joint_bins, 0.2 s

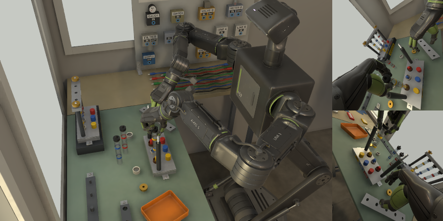R joints 86 64 -89 137 -122 62 -129, 392 -153 99, 3 2 -100, 87 50 4, 51, tips 14 14 124, 24 79 125, 7 80 126, -10 41 66, -21 39 59. L joints 101 40 -89 112 82 -59 30, 466 44 185, 2 -3 -100, -69 73 -4, 14, tips 15 -32 124, 24 -61 125, 6 -61 125, -10 -42 57, -22 -42 52. Torso joints 365. Base. Camera 625 874 959, -18 -76 -63, -97 24 0

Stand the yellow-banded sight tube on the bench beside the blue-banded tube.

128 128 128 128 128 128 128 135 128 128 128 128 128 128 128 128 128 128 128 128 128 128 128 129 121 130 110 130 125 124 1 128 128 128 128 128 128 128 128 128 128 128 128 128 127 127 128 128 128 128
